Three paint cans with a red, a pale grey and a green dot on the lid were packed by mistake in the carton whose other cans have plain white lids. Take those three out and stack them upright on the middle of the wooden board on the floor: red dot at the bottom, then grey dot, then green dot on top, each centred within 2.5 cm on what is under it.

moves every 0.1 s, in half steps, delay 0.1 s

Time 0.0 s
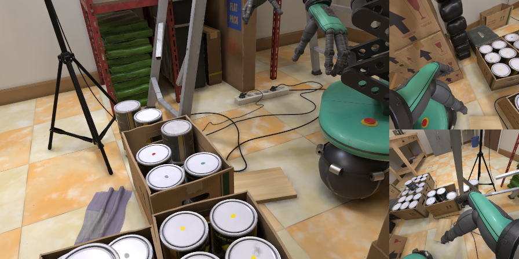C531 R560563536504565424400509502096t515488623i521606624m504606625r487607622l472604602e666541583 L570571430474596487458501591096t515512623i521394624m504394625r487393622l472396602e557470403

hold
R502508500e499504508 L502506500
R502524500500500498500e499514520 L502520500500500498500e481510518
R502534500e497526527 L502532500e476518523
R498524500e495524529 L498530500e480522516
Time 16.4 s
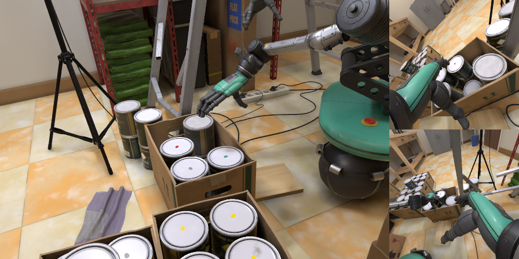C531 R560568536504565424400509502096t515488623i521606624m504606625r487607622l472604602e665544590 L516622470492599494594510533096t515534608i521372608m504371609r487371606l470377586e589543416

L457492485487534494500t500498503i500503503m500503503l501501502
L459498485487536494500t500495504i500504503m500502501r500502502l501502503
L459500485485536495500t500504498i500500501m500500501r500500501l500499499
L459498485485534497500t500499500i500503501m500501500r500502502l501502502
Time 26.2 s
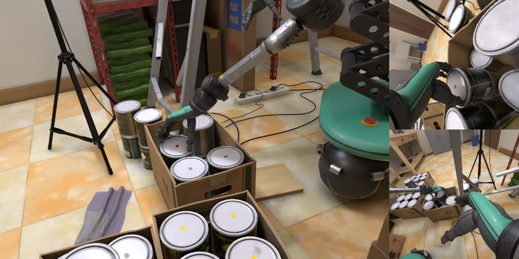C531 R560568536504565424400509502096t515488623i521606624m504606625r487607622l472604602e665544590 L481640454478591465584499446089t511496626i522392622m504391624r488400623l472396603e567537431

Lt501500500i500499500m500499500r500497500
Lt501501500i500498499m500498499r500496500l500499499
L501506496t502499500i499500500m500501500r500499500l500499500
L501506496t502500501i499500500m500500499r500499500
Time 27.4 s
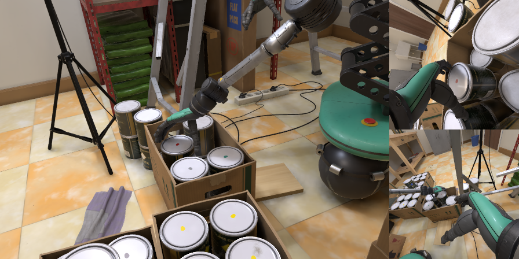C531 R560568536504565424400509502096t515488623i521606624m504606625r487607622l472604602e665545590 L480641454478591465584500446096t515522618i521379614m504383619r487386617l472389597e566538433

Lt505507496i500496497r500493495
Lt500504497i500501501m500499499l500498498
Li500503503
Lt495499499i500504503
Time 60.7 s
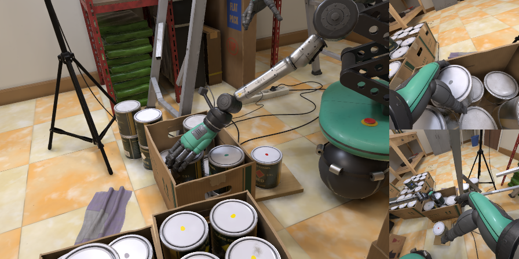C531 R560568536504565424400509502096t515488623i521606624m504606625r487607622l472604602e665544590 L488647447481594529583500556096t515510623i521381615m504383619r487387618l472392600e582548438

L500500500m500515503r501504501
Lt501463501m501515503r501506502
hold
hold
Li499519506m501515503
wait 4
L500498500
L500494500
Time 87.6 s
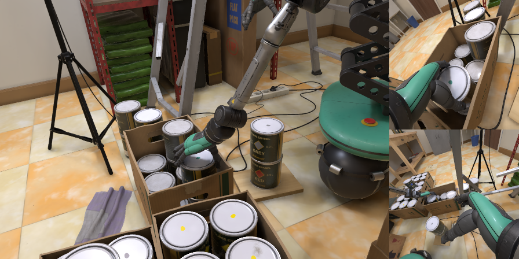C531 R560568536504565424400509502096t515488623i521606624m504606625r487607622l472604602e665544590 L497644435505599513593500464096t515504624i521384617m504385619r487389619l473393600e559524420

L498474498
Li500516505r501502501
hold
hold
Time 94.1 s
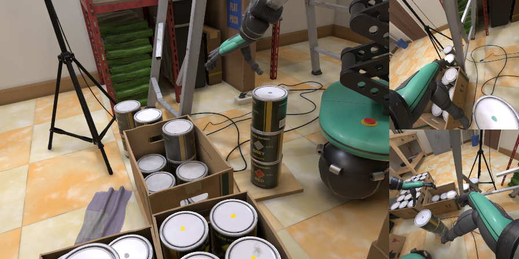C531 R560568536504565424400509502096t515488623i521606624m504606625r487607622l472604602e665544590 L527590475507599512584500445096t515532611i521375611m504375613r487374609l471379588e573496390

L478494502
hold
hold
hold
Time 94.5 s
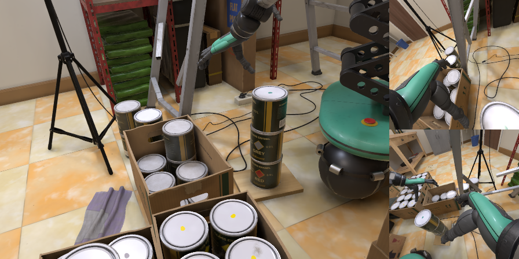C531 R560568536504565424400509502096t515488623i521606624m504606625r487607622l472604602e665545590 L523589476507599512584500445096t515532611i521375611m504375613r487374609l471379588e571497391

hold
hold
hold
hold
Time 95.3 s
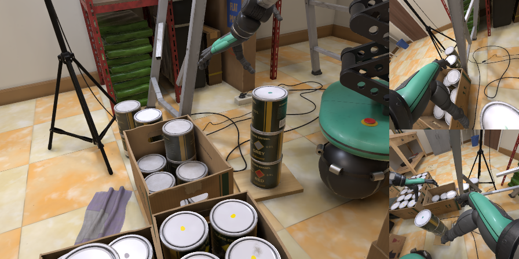C531 R560568536504565424400509502096t515488623i521606624m504606625r487607622l472604602e665545590 L523589476507599512584500445096t515532611i521375611m504375613r487374609l471379588e571497391

done
